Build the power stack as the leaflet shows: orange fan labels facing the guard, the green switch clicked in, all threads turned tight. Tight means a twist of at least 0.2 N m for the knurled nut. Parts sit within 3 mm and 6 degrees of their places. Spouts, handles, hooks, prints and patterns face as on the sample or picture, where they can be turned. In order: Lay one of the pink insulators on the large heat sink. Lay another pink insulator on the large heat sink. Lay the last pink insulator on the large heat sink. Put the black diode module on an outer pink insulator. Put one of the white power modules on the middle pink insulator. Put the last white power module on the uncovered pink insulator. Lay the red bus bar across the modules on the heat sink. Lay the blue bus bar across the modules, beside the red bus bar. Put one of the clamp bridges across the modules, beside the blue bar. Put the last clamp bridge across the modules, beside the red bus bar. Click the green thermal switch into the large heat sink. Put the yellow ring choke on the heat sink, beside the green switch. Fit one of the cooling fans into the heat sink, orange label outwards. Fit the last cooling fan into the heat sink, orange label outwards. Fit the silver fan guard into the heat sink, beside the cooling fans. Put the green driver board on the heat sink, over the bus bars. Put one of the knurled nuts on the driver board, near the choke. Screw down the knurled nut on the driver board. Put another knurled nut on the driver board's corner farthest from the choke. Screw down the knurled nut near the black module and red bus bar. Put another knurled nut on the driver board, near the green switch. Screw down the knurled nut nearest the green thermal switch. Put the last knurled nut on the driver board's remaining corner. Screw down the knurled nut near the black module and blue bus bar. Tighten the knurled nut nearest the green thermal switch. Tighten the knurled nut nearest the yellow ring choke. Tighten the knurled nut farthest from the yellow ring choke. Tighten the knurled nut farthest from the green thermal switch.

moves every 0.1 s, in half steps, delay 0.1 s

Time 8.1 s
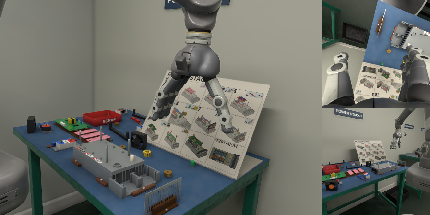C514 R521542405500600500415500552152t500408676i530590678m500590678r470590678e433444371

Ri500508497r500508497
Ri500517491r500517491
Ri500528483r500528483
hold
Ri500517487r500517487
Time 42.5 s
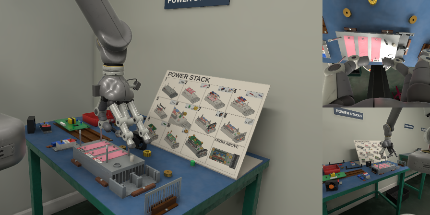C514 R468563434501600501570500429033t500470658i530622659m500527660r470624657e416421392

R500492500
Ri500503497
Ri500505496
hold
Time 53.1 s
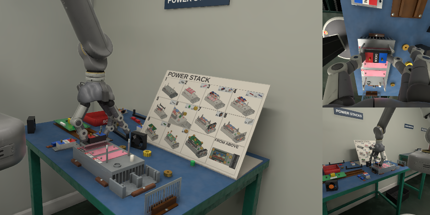C514 R450574452500600500572500570055t500459675i530595676m500537678r470606672e420425402

R500510500t500513498m500479495
R500506502t500506499m500491498r500501500
Rt500499500m500501500
Rt500498500m500502500
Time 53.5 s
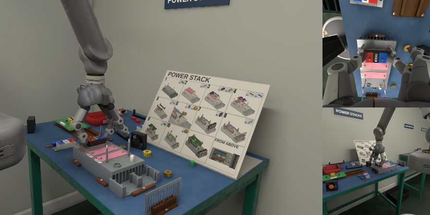C514 R450576452500600500572500570056t500459676i530595676m500538678r470606672e421426403

Rt500497500m500502500r500500501
Rt500496500m500503500r500500501
Rr500499501
Rt500498500i500507497m500503500r500504497
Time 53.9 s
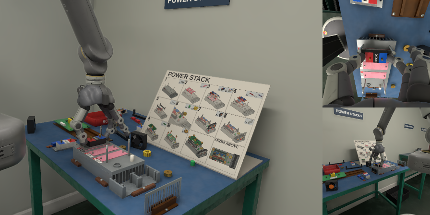C514 R450576452500600500572500570062t500455676i530595676m500541678r470606672e421426403

Ri500518490r500512492
Ri500520489r500514489
Ri500518488
Ri500513490r500509493
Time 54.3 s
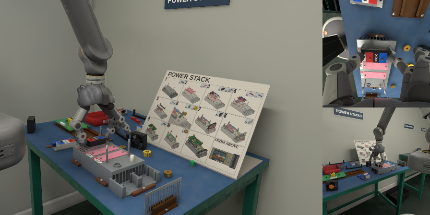C514 R450576452500600500572500570066t500454676i530613667m500543678r470617664e421426403

Ri500509492r500506495
Ri500506495
R500496498r500502498
R500488498i500502499
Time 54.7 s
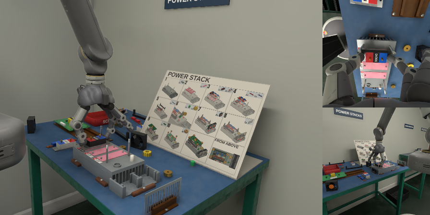C514 R450576452500600500572500570066t500454676i530623658m500543678r470624658e421426403

R500470500
R500450502500498500500t500499500m500502500
R496444502500490500500
R492450504500478500500
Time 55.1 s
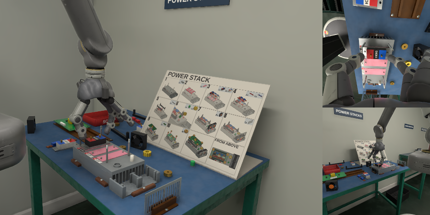C514 R450567453500600501571499571067t500454676i530625657m500544678r470625657e417422395

R488468510498464500500
R482486514498450500500
R478498516500438500500
R476500516500434500500
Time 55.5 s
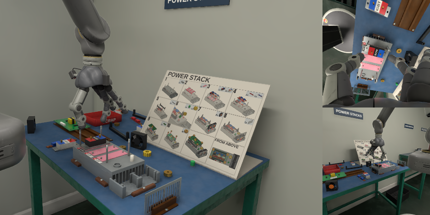C514 R446561455500600500544500590068t500454676i530625657m500545678r470625657e416421393

R476500516500434500500
R476500516500434500500
R476500516500432500500
R476500516500432500500
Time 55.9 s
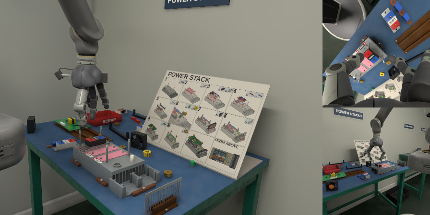C514 R441561458501600500493500600068t500454676i530625657m500545678r470625657e416421393

R476500516500434500500
R476500516498434502500
R476500516498434502500
R476500516500434500500
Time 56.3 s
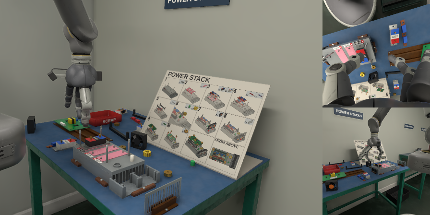C514 R435561462500600500443500582068t500454676i530625657m500545678r470625657e417422395

R476500516502434500500
R476500516502434500500
R476500516500432500500
R476500516500432500500
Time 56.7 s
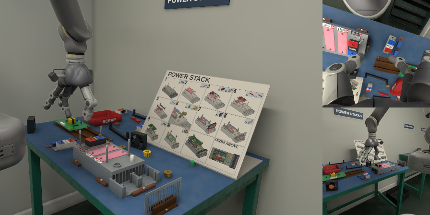C514 R430561465500600500409500543068t500454676i530625657m500545678r470625657e418423396

R476500516500434500500
R476500518500434500500
R476510518500434500500
R476526516500434502500
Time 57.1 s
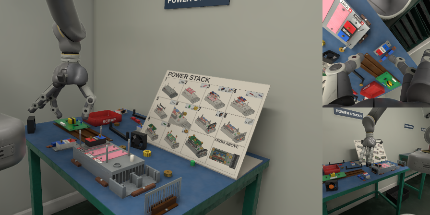C514 R424562469500600500400500491068t500454676i530625657m500545678r470625657e420424399

R478544514500436502500
R478558514500440500500
R480560512502450500500
R486554510502466500500
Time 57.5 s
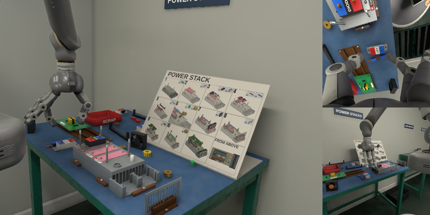C514 R419572472500600499416500445068t500454676i530625657m500545678r470625657e425430409

R494538504500482500500
R498520502500492500500
R500508500
hold
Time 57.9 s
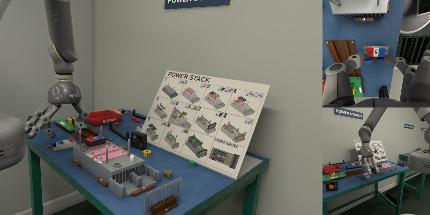C514 R418580473500600500424500435068t500454676i530625657m500545678r470625657e427433413

hold
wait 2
R500502500
R500508500
R500518500
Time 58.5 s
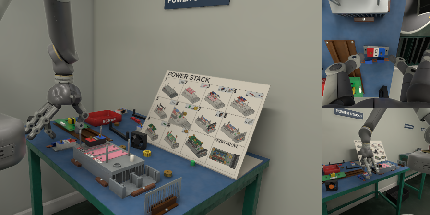C514 R418580473500600500424500435068t500454676i530625657m500545678r470625657e427433414

R500528500
R500532500
R500530500
R500520500
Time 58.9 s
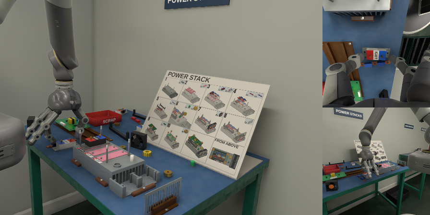C514 R418586473500600500424500435068t500454676i530625657m500545678r470625657e428436419

R500510498
hold
hold
R500500500
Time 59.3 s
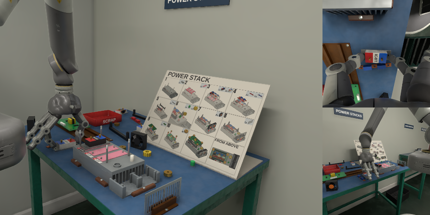C514 R418589473500600500424500435068t500454676i530625657m500545678r470625657e428437420

Rt500505500m500492500
Rm500490500
Rm500495500
Rt500505500m500500501
Ri500499501m500493499r500498502
Rt500510498i500495504m500483496r500493506
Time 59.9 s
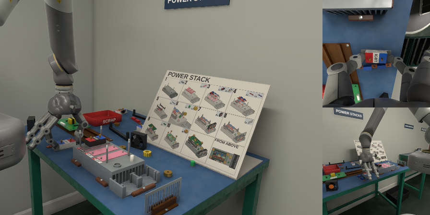C514 R418589473500600500424500435058t500458676i530625657m500540678r470624657e428437420

Rt500514497i500492507m500475493r500493506
Ri500493506m500477494r500492506
Rt500515497i500492506m500476494r500492506
Ri500492506r500492506
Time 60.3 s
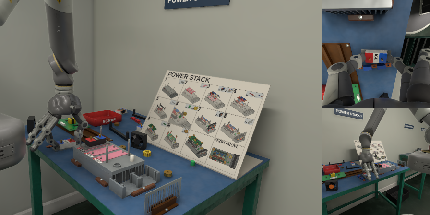C514 R418589473500600500424500435055t500459676i530616664m500537678r470615664e428437420

Ri500493505m500477494r500492505
Ri500492505r500492505
Rr500492505
R500496500i500495503r500492505
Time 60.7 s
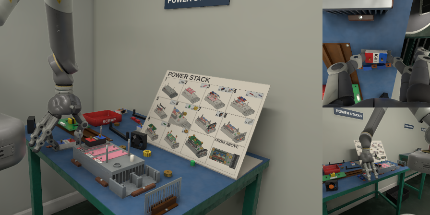C514 R418589473500600500424500435055t500459676i530606671m500537678r470606671e428437420

R500490500i500494503r500492505
R502472498500504500500
R506448496500512500500
R512428492500526500500i500495502r500499500
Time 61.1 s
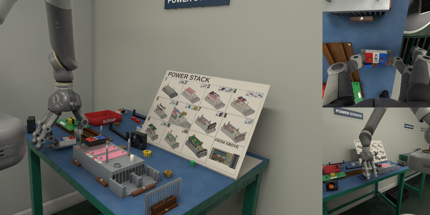C514 R418582473500600500421500438055t500459676i530601674m500537678r470598676e427434415

R518418486500542500500
R526416480500554500500i500495502
R530420477500564500500r500498500
R532434477498568500500
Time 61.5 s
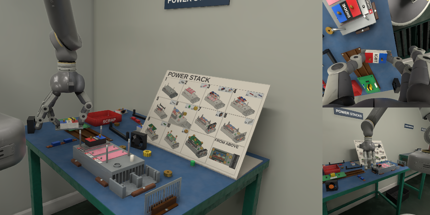C514 R424564469500600501403500474055t500459676i530596676m500537678r470597675e421424399

R532456477498568500500
R532476479500568500500
R532490479500568500500
R532498477498570500500
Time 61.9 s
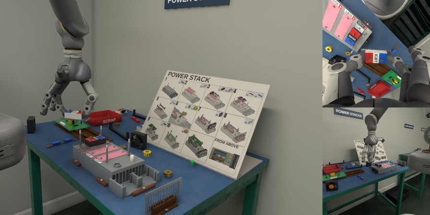C514 R431558464500600501404500528055t500459676i530595676m500537678r470595676e418421392

R532502477498568500500
R532500477500568500500
R532498477500568500500
R532498477500568500500
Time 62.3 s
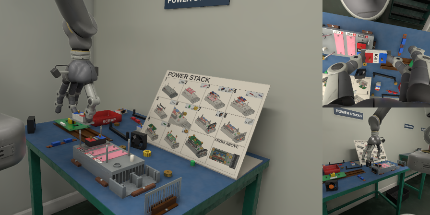C514 R438558459500600500432500573055t500459676i530595676m500537678r470595676e417421390

R530500477498568500500
R532500477498568498500
R532498477500568498500
R532498477500568500500
